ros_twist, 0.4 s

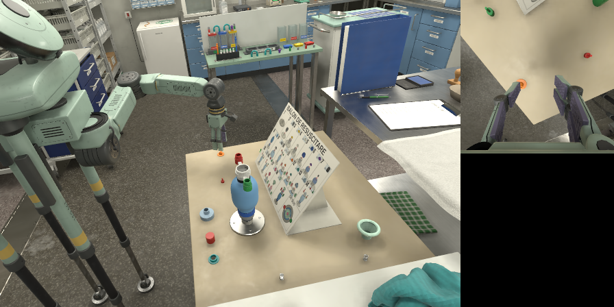R 650 192 105, -1 0 -100, -51 -86 1, 62. Base. Camera 575 -864 767, 8 82 -57, 98 -17 -10

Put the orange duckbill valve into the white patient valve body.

twist: {linear: {x: -0.011, y: 0.126, z: -0.091}, angular: {x: 0.00, y: -0.01, z: 0.62}}
gripper: {position: 0.062}
cmd_vel: {linear: {x: 0.000, y: 0.000}, angular: {z: 0.000}}
